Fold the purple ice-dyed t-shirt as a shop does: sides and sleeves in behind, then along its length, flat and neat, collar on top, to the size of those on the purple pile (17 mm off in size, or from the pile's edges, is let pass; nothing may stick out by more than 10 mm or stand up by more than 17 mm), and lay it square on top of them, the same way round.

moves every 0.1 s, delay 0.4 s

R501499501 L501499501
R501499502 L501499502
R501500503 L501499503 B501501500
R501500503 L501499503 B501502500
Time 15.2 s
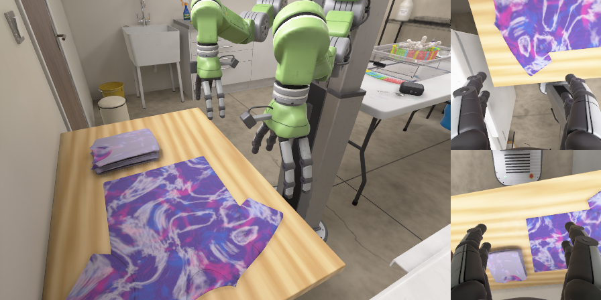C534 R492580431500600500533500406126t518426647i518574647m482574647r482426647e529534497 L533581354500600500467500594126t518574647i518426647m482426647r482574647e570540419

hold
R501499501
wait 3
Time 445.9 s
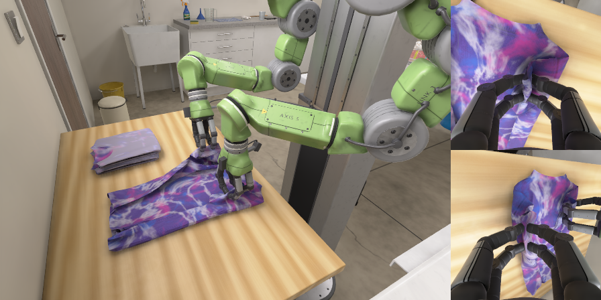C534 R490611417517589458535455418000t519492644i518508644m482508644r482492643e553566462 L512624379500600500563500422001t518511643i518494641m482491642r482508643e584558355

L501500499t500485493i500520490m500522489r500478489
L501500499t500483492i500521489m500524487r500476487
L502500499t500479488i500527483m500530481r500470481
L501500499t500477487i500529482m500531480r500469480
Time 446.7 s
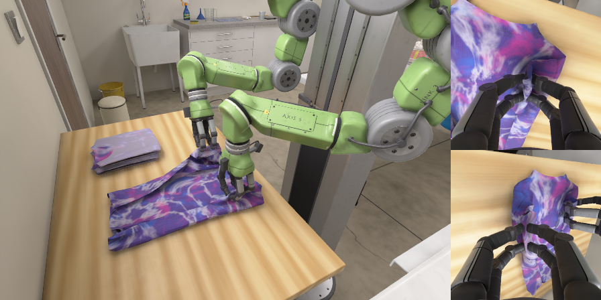C534 R490611417517589458535455418000t519492644i518508644m482508644r482492643e553566462 L513624378500600500563500422000t518510644i518494643m482492644r482508644e586558355

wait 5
L500499500
hold
hold
hold
L500498500
L500496500
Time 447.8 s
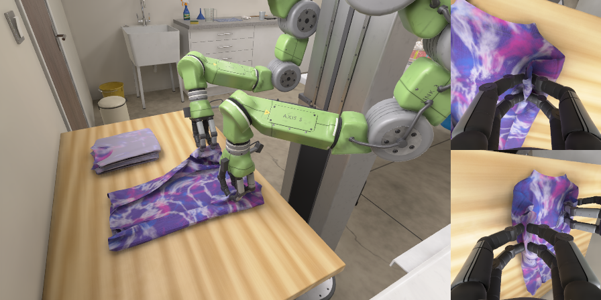C534 R490611417517589458535455418000t519492644i518508644m482508644r482492643e553566462 L513624378500600500563500422000t518510644i518494643m482492644r482508644e586558355

L500494500501500499500e499503502
Re500501500 L500494500e498505502
L500493500501501498500e498504502
Re500498500 L501492499501501498500e498502503
L501492499502501498500e499501503
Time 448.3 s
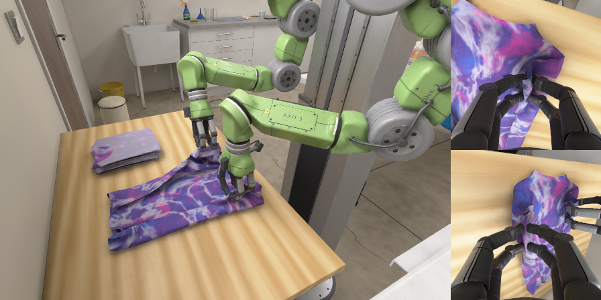C534 R490611417517589458535455418000t519492644i518508644m482508644r482492643e553566462 L513623378500600500563500422000t518510644i518494643m482492644r482508644e586558355

L501492499502500498500e499501503
Re500499500 L500491498502500498500e498502504
L500491498502500498500e498501504
L501491498503500498500e498500504
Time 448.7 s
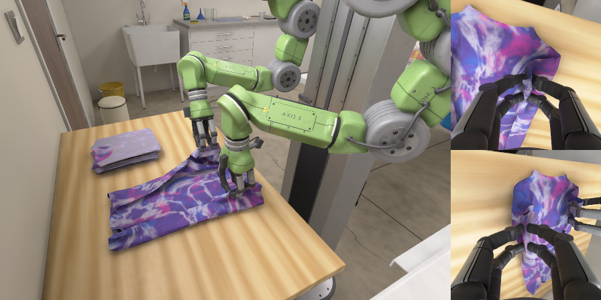C534 R490611417517589458535455418000t519492644i518508644m482508644r482492643e553566462 L513620378502600501562500422000t518510644i518494643m482492644r482508644e585559356

R500500500 L502491498503500497500e499500504
L502491499503500497500e498500504
L501491499504500498500e498500504
L501492499504500498500e499500505
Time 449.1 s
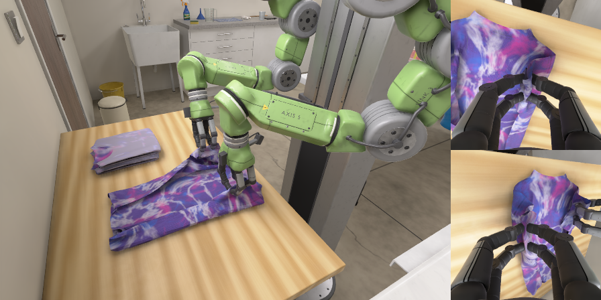C534 R490612417517589458535455418000t519492644i518508644m482508644r482492643e553565462 L513617377505600504562501421000t518510644i518494643m482492644r482508644e585560357

L501492499504499498500e498500505
L500492500504499498500e498498504
L500493500504499499500e499497504
L500493500504499499500e500497504
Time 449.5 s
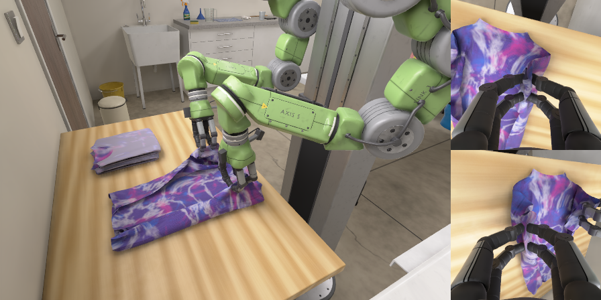C534 R490612417517589458535455418000t519492644i518508644m482508644r482492643e553565462 L514613377508599510562503422000t518510644i518494643m482492644r482508644e584559359

L501494500504499499500
L500494501504499499500
L500495501504499499500
hold
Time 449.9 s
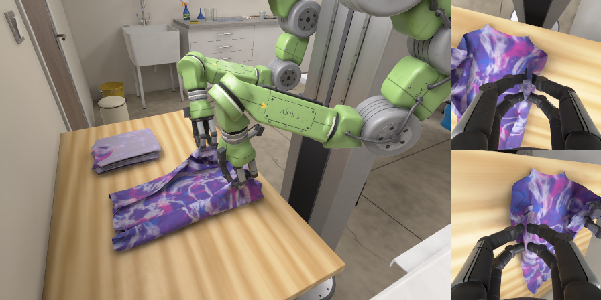C534 R490612417517589458535455418000t519492644i518508644m482508644r482492643e553565462 L514610377510598515563506423000t518510644i518494643m482492644r482508644e584559361

hold
hold
hold
hold
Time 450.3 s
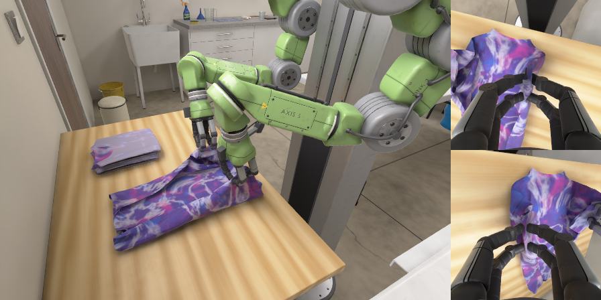C534 R490612417517589458535455418000t519492644i518508644m482508644r482492643e553565462 L514607377511597521564510424000t518510644i518493643m482492644r482508644e584558362

hold
L500499502501499501500
L499499504502497502500
L499499505502497502500
L499499506502497503500e504504499
L499499506502496503500i500530481
